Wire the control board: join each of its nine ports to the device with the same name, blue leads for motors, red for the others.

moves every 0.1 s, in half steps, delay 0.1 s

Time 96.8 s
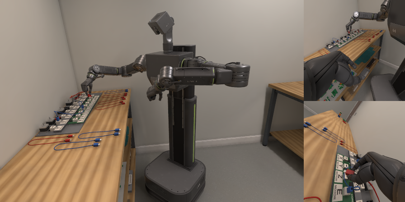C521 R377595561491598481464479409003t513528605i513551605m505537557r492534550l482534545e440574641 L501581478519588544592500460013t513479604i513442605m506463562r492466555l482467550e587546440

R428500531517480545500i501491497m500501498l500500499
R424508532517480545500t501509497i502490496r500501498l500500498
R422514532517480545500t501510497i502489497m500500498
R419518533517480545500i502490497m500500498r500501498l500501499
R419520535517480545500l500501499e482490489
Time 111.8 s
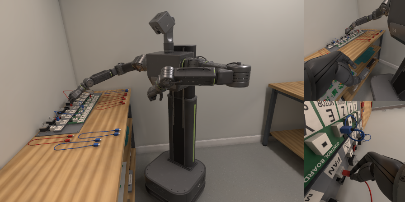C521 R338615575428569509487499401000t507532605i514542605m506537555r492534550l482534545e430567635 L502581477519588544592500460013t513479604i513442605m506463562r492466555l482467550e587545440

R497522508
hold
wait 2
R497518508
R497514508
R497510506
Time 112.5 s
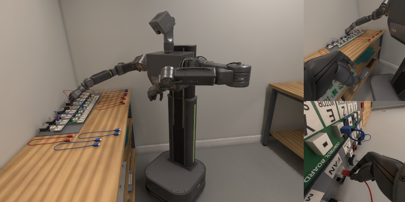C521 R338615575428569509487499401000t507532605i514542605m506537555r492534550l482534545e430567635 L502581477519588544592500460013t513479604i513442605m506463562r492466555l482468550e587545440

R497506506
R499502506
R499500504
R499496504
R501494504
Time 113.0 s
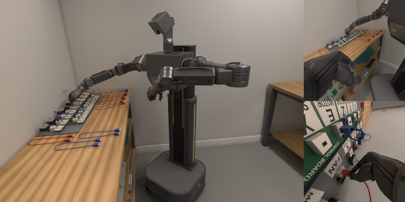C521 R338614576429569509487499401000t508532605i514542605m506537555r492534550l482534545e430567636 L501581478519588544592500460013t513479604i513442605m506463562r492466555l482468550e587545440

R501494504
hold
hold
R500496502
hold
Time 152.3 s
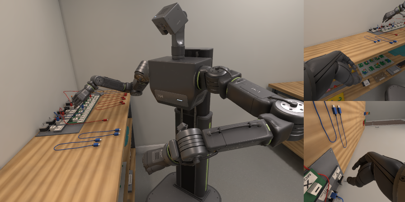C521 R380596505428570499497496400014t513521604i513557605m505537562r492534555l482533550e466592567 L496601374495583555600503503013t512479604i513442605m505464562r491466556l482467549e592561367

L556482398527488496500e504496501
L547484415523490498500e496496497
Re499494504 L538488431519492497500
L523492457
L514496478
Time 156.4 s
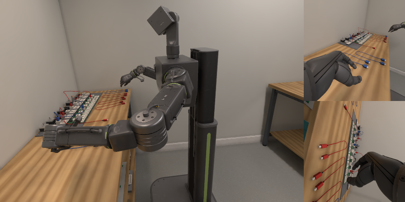C521 R437596610448570549429496430014t513521604i513557605m505537562r492534555l482533550e541592595 L422598414543572554579499438013t512479604i513442605m505464562r491466556l482467549e495560362

B500500489
B500500480
B500500463
B500500447
B500501436
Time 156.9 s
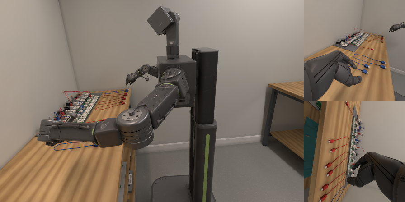C521 R451596620454570555421496439014t513521604i513557605m505537562r492534555l482533550e555592594 L415598427549572550572500430013t512479604i513442605m505464562r491466556l482467549e480560368

B500501429
B501500428
B501500432
B500500441
B500500453
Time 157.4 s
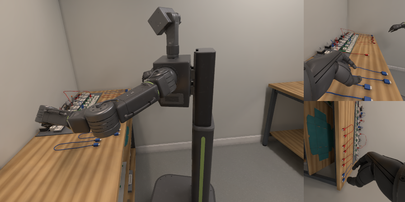C521 R483596636467570563410496457014t513521604i513557605m505537562r492534555l482533550e576592588 L404598456558572537554500416013t512479604i513442605m505464562r491466556l482467549e457560382

B500500469
B500501485
B500500489
B500500477
B500500459
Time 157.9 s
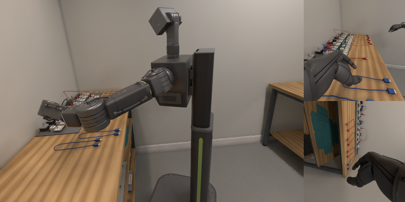C521 R497596640473570566406496466014t513521604i513557605m505537562r492534555l482533550e586592584 L402598467562572532547500412013t512479604i513442605m505464562r491466556l482467549e447560391

B500501444
B501501435
B500500429
B500500428
B500500433
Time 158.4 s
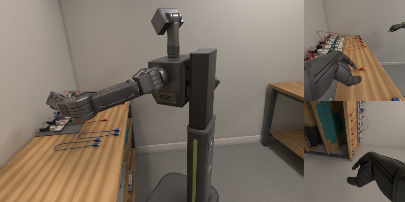C521 R534596645489570571401496489014t513521604i513557605m505537562r492534555l482533550e609592568 L402598500567572517524500403013t512479604i513442605m505464562r491466556l482467549e426560416

B501501442
B500500456
B500500472
hold
hold
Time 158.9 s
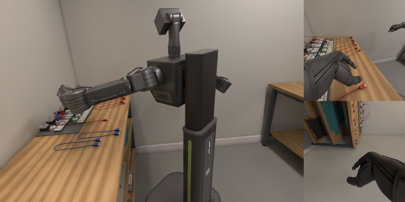C521 R556596644499570572400496503014t513521604i513557605m505537562r492534555l482533550e619592558 L405597519569572507511500401013t512479604i513442605m505464562r491466556l482467549e418560431

hold
hold
hold
L502530498
L500562498
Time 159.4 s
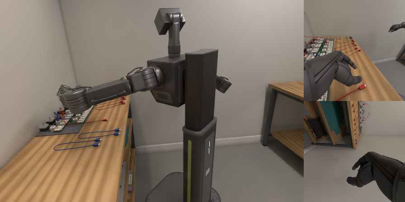C521 R556596644499570572400496503014t513521604i513557605m505537562r492534555l482533550e619592558 L405598518569572507511500401013t512479604i513442605m505464562r491466556l482467549e418560432

L500592498
L498600500
L500592500
L500576498
L502548498
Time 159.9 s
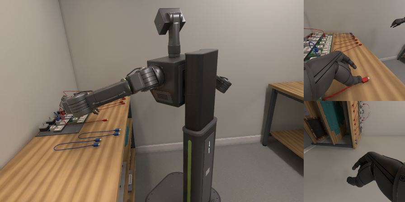C521 R556596644499570572400496503014t513521604i513557605m505537562r492534555l482533550e619592558 L404616519569572507511500401013t512479604i513442605m505464562r491466556l482467549e418568435

hold
L500508498
hold
hold
hold
L521516497502494500500
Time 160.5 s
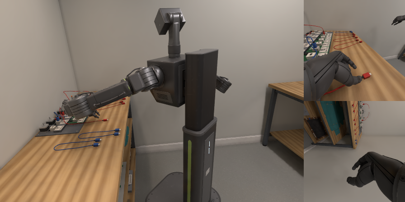C521 R556596644499570572400496503014t513521604i513557605m505537562r492534555l482533550e619592558 L404619518569572507511500401013t512479604i513442605m505464562r491466556l482467549e419569436

L537534496502488500500
L547544498e511506473
L543540499500492500500
L528528501
L518516501
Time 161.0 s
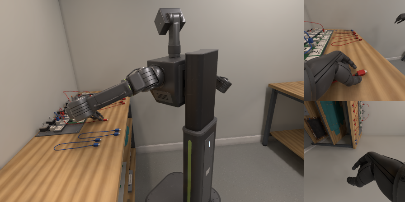C521 R556596644499570572400496503014t513521604i513557605m505537562r492534555l482533550e619592558 L411626518568572511516500401013t512479604i513442605m505464562r491466556l482467549e420570432

hold
hold
L502500498
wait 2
L502500500t500495500i500504500l501501501
L504502501500498500500
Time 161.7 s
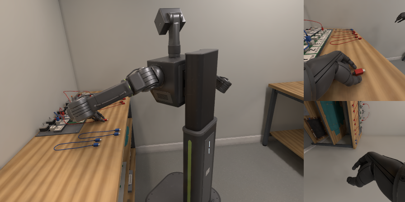C521 R556596644499570572400496503014t513521604i513557605m505537562r492534555l482533550e619592558 L412627519568572512517500401013t513479604i513442605m505464562r491466556l482467549e420571431

Li500504500
Lt499496500i500505500
Lt499496500
Lt499496500i500505500
Li500505500
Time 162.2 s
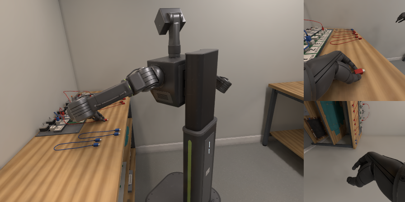C521 R556596644499570572400496503014t513521604i513557605m505537562r492534555l482533550e619592558 L413627519568572512518500402005t514473605i513448606m505464562r491467556l482467550e420571431

L502498498t500495499i501505499r500500499
L502478498t500489497i502510497m500500498r500500498l500500498
L502456498t500487496i502512496m500500497r500500497
L500436498t500490497i501509497l501500498
L500434498t500493498i500506498m500500497r500500498l501500498
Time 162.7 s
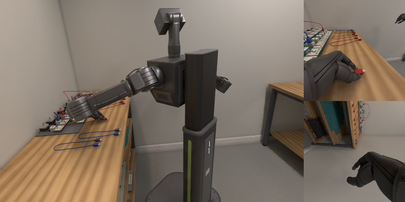C521 R556596644499570572400496503014t513521604i513557605m505537562r492534555l482533550e619592558 L413622519568572512517500402002t513472605i513450606m505463560r491467553l482467548e420569430

L500450498r500500498
Li501507498m500500497
Lr500499499l500499499
Lm500500499r500499499
hold
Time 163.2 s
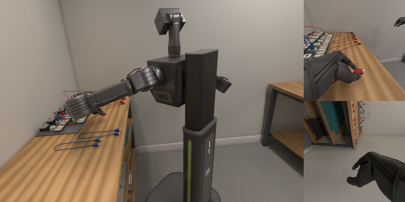C521 R556596644499570572400496503014t513521604i513557605m505537562r492534555l482533550e619592558 L413616519568572512518500402003t512472605i513450606m505463557r492466551l482466546e420566428

hold
L492486511500502512500
L482474525498502524500
L471460542498502538500
L463454549496502546500
L461450552496502550500e483466532
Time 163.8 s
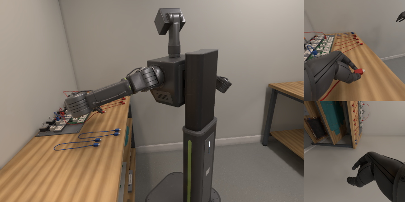C521 R556596644499570572400496503014t513521604i513557605m505537562r492534555l482533550e619592558 L408612524556582510516501401003t512472605i513450606m505463557r492466551l482466546e419564431

L461448554495502552500e482464537
L461448554495502552500e481462541
L463450555495502552500i501508498r500499499
L463450553495502552500t501491498i502509497m500500499l500500499
L463450555495502552500t501490497i502510496r500499498l500499499
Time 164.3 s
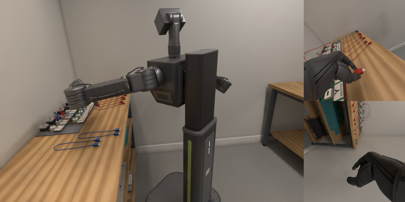C521 R556596644499570572400496503014t513521604i513557605m505537562r492534555l482533550e619592558 L400604534528596507514503401003t512472605i513450606m505463557r492465551l482466546e416558437

L461452554495502552500t501489496i502511496m500500498l500499498
L460456556495502552500t501487496m500500498r500499498
L458464558495502552500i502511496
L455470561495502552500m500499498r500499498l500500499
L452482567495502552500i501512496
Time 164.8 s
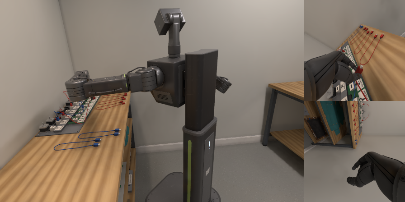C521 R556596644499570572400496503014t513521604i513557605m505537562r492534555l482533550e619592558 L391595545493600503511504401003t514472605i514450606m506463554r492464548l482465544e413553447

L450490571495502552500
L445504576495502552500
L442512582495502552500e503498592
Re500498500 L437522585495502552500
L435530586495502552500i501505498l500499500
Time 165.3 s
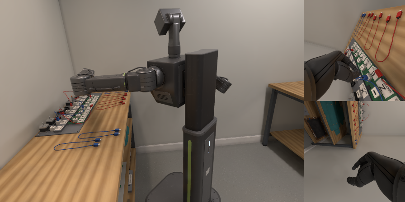C521 R556596644499570572400496503014t513521604i513557605m505537562r492534555l482533550e619592558 L379595560460592500509503400000t514466603i514457604m506462553r492464547l482465543e413552462

L435536584495504552500
L446536570497504544500t499500501i500499502m500501510r500502509l501502507
L466524543t499499501
L483512517500500514500t499498501i500502501
Lt500499500
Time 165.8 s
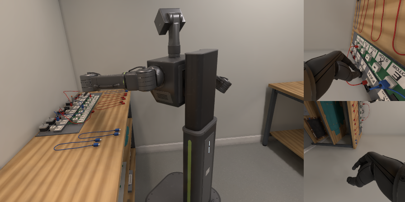C521 R556596645499570572400496503014t513521604i513557605m505537562r492534555l482533550e619592558 L367600574435576498506503400000t513466604i514455606m506464562r492466555l482467549e416554480

Lt500493498i501509497m500500499r500500499l500500499
Lt501489496i502511496m500500497r500500497l500500498
Lt501494498i501505498
L500498498t500495499i500501500m500500497r500500498l500499498
Lt500496499i499499500m500500499r499500500l500499500
Lm500500501r500500501l500500501
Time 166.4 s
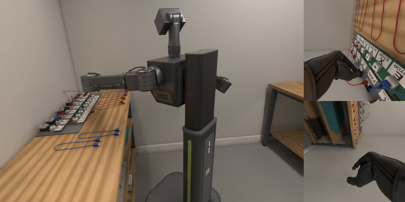C521 R556596644499570572400496503014t513521604i513557605m505537562r492534555l482533550e619592558 L367600574434576498506503400000t512467605i515459605m506463559r492466553l482467548e417555481

Lt501494498i501502499r500500501
Lt501495498
Lt500496499i501500500m500500501
Lr500500501l500500501
hold
Lt500497499i499499500m500500501
hold
hold
Lt500496499i500500499
Lt501495499
Lt501496499
Li500499500
Lt500497499
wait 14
Lt501496499
hold
hold
hold
hold
Li501500500
hold
hold
hold
hold
hold
hold
hold
Lm500500499
Lt501495498i500501499r500500499l501500499
hold
Lt500496499
Lt500496499i499500500
Lt500496499
hold
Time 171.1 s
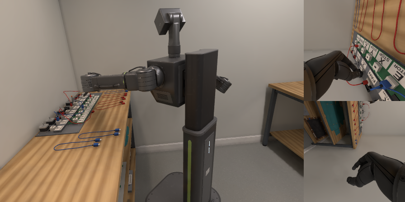C521 R556596644499570572400496503014t513521604i513557605m505537562r492534555l482533550e619592558 L367600574434576498506503400000t512467605i515458605m506463561r492466554l483467548e417555481

Lt501494498i501503499m500500499r500500499
L510500489499502494500t501494498m500500498r500500498l500500499
L524502476498506486500m500500498l500500498
L541504458498510475500m500500498
L554508446497514467500t501495498i500502499
L555518440498516463500
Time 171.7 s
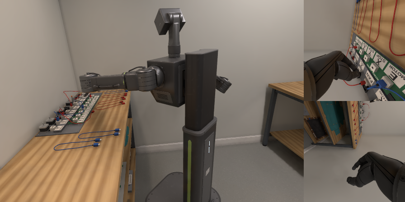C521 R556596645499570572400496503014t513521604i513557605m505537562r492534555l482533550e619592558 L370601572439579499504502400000t512466605i515458605m506463559r492466552l482467547e415554478

L548532443498516463500t501496498i500500499
L537550449498514465500t500497499m500500501r500500501l500500501
L523564457497512469500
L514568466498510473500t500496499
L507564471498508477500m500500501e501524492
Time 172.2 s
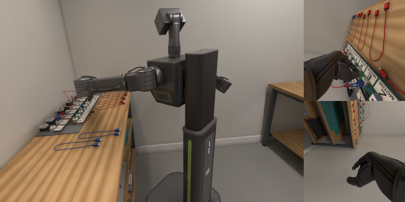C521 R556596644499570572400496503014t513521604i513557605m505537562r492534555l482533550e619592558 L379608562459591503494500400000t511467604i515459605m506463559r492466553l482467547e413557467

L506550479499508484500e503520496
L505534485
hold
Li500499500
Ll500500501
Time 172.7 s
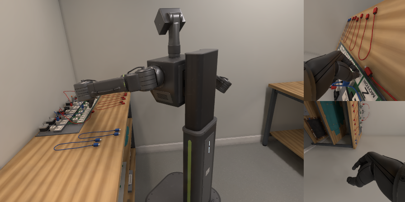C521 R556596644499570572400496503014t513521604i513557605m505537562r492534555l482533550e619592558 L380618558469595503489500401000t511467604i515459605m506463560r492466553l482467548e414561465

L500500498
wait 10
Lt501497499
hold
hold
L500502498
L500508498t500496499
L500512498
L500514498500502500500l500500499
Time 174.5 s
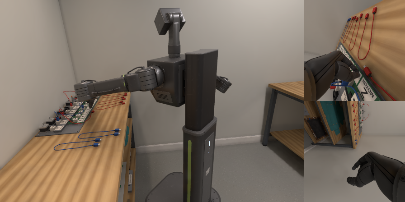C521 R556596644499570572400496503014t513521604i513557605m505537562r492534555l482533550e619592558 L380619558469595503489500401000t511467604i515459605m506463560r492466553l482467548e414561465

L500514498
L500514498
L501514496500502500500l501500500
L501514496
L501514496500502500500
